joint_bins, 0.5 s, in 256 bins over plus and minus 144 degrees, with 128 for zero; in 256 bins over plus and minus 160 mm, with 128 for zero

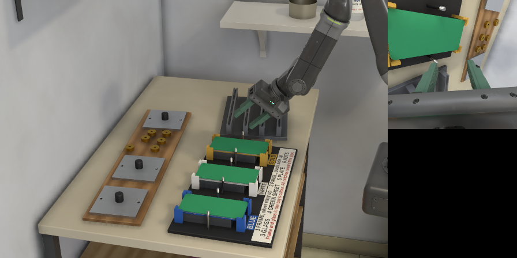R joints -4 37 120 -1 -21 73, 533 -32 114, 70 5 -72, 65 36 66, 50. Torso joints 469. Base. Camera 17 1526 948, 35 -81 -47, -92 -39 -2

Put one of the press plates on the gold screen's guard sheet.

130 132 110 130 152 110 115 128 128 128 128
